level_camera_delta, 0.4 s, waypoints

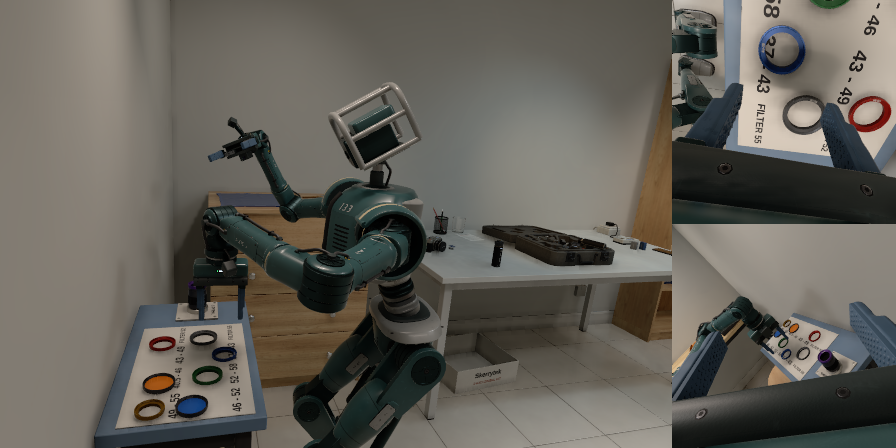R -319 123 1372, -25 14 -96, -88 39 28, 110. L -222 433 911, 0 100 0, -98 0 -20, 71. Base. Camera 524, 2 23 97, 100 -7 0

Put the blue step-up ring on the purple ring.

R500500500 L515538475499437500500 B500500500
